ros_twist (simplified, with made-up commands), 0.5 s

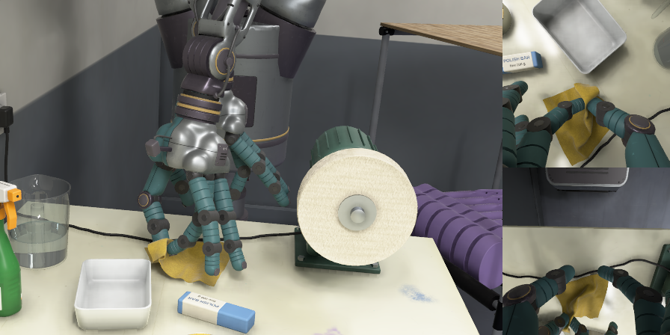R 596 -1 883, 6 0 -100, -2 100 0, 45, tips 0 -38 232, 37 164 206, 0 35 234, -37 164 207. L 779 -47 860, 23 -14 -96, -49 -87 1, 0, tips 0 16 232, 37 -125 232, 0 -11 235, -37 -135 229. Camera 1904 126 1406, -95 -3 -33, -5 100 8

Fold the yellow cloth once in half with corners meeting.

right_twist: {linear: {x: 0.000, y: 0.000, z: 0.000}, angular: {x: 0.00, y: 0.00, z: 0.00}}
right_gripper: {position: 0.045}
right_thumb: {thumb_x: 0.000, thumb_y: 0.000, thumb_z: 0.000}
right_index: {index_x: 0.000, index_y: 0.000, index_z: 0.000}
right_middle: {middle_x: 0.000, middle_y: 0.000, middle_z: 0.000}
right_ring: {ring_x: 0.000, ring_y: 0.000, ring_z: 0.000}
left_twist: {linear: {x: -0.019, y: 0.012, z: -0.046}, angular: {x: 0.08, y: 0.13, z: 0.00}}
left_gripper: {position: 0.000}
left_thumb: {thumb_x: 0.000, thumb_y: 0.000, thumb_z: 0.000}
left_index: {index_x: 0.000, index_y: 0.000, index_z: 0.000}
left_middle: {middle_x: 0.000, middle_y: 0.000, middle_z: 0.000}
left_ring: {ring_x: 0.000, ring_y: 0.000, ring_z: 0.000}
